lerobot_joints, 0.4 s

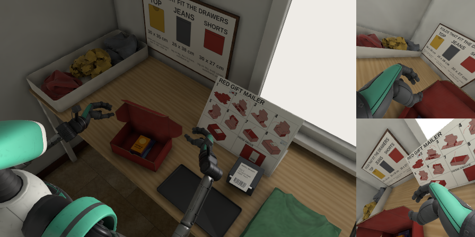R joints 20 27 2 94 74 -52 41, 599 -217 977, 24 93 -28, 95 -29 -14, 30, tips 15 24 125, 23 70 125, 7 69 125, -10 40 66, -22 39 59. L joints 5 28 -20 128 -15 -58 118, 533 155 979, 74 -55 -40, -59 -81 2, 28, tips 15 -25 124, 24 -68 125, 6 -68 125, -10 -40 66, -22 -39 60. Torso joints 273. Base. Camera -21 -493 1854, 57 31 -76, 49 -87 1
{"right_j1.pos": 20.2, "right_j2.pos": 27.4, "right_j3.pos": 2.0, "right_j4.pos": 93.9, "right_j5.pos": 73.6, "right_j6.pos": -51.7, "right_j7.pos": 40.9, "right_grip.pos": 31, "right_thumb_x.pos": 15.1, "right_thumb_y.pos": 24.3, "right_thumb_z.pos": 124.6, "right_index_x.pos": 23.5, "right_index_y.pos": 69.5, "right_index_z.pos": 124.8, "right_middle_x.pos": 6.5, "right_middle_y.pos": 69.4, "right_middle_z.pos": 125.5, "right_ring_x.pos": -9.8, "right_ring_y.pos": 40.0, "right_ring_z.pos": 65.8, "right_little_x.pos": -21.5, "right_little_y.pos": 39.1, "right_little_z.pos": 59.2, "left_j1.pos": 5.3, "left_j2.pos": 27.8, "left_j3.pos": -19.8, "left_j4.pos": 128.3, "left_j5.pos": -14.7, "left_j6.pos": -57.7, "left_j7.pos": 117.9, "left_grip.pos": 29, "left_thumb_x.pos": 15.3, "left_thumb_y.pos": -24.8, "left_thumb_z.pos": 124.2, "left_index_x.pos": 23.6, "left_index_y.pos": -67.9, "left_index_z.pos": 125.5, "left_middle_x.pos": 5.9, "left_middle_y.pos": -67.9, "left_middle_z.pos": 125.4, "left_ring_x.pos": -9.6, "left_ring_y.pos": -40.2, "left_ring_z.pos": 66.1, "left_little_x.pos": -21.5, "left_little_y.pos": -39.4, "left_little_z.pos": 59.6, "t1.pos": 272.8, "forward.pos": 0.0, "left.pos": 0.0, "turn_left.pos": 0.0}

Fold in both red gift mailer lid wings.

{"right_j1.pos": 22.6, "right_j2.pos": 22.7, "right_j3.pos": -4.1, "right_j4.pos": 92.2, "right_j5.pos": 67.5, "right_j6.pos": -48.2, "right_j7.pos": 43.3, "right_grip.pos": 22, "right_thumb_x.pos": 15.2, "right_thumb_y.pos": 30.3, "right_thumb_z.pos": 123.6, "right_index_x.pos": 23.5, "right_index_y.pos": 66.6, "right_index_z.pos": 124.7, "right_middle_x.pos": 6.5, "right_middle_y.pos": 64.8, "right_middle_z.pos": 124.5, "right_ring_x.pos": -9.9, "right_ring_y.pos": 40.7, "right_ring_z.pos": 65.1, "right_little_x.pos": -21.3, "right_little_y.pos": 38.4, "right_little_z.pos": 59.2, "left_j1.pos": 8.6, "left_j2.pos": 23.1, "left_j3.pos": -22.9, "left_j4.pos": 122.5, "left_j5.pos": -19.2, "left_j6.pos": -56.7, "left_j7.pos": 118.7, "left_grip.pos": 19, "left_thumb_x.pos": 15.4, "left_thumb_y.pos": -29.7, "left_thumb_z.pos": 124.7, "left_index_x.pos": 23.6, "left_index_y.pos": -63.9, "left_index_z.pos": 125.5, "left_middle_x.pos": 6.9, "left_middle_y.pos": -64.2, "left_middle_z.pos": 125.3, "left_ring_x.pos": -9.7, "left_ring_y.pos": -39.6, "left_ring_z.pos": 66.1, "left_little_x.pos": -21.4, "left_little_y.pos": -39.4, "left_little_z.pos": 59.6, "t1.pos": 272.7, "forward.pos": 0.0, "left.pos": 0.0, "turn_left.pos": 0.0}
